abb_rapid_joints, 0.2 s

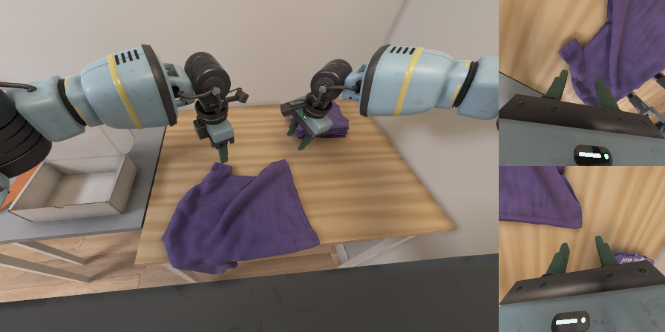R joints 120 35 -112 85 -82 62 -67, 590 -191 126, 14 15 -98, 89 40 19, 49. L joints 113 16 -93 83 -92 87 2, 533 44 158, 4 2 -100, -91 -41 -5, 52. Torso joints 445. Base. Head -5 52. Camera 166 -7 551, 61 -5 -79, -9 -100 0
T_ROB_R: MoveAbsJ [120.1,35.0,-111.7,84.8,-81.6,61.9,-67.4], vmax, fine, tool0;
T_ROB_R: g_MoveTo 49.4;
T_ROB_L: MoveAbsJ [112.5,15.6,-93.3,83.4,-91.9,87.0,1.8], vmax, fine, tool0;
T_ROB_L: g_MoveTo 51.6;
Set_torso [445.3];
Set_base [0.0,0.0,0.0];
Set_head [-5.0,52.0];

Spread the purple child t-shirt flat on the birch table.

T_ROB_R: MoveAbsJ [121.1,33.3,-112.6,84.1,-81.8,64.1,-59.9], vmax, fine, tool0;
T_ROB_L: MoveAbsJ [112.2,17.0,-93.6,80.8,-92.6,86.2,-8.1], vmax, fine, tool0;
Set_base [0.1,0.0,0.0];
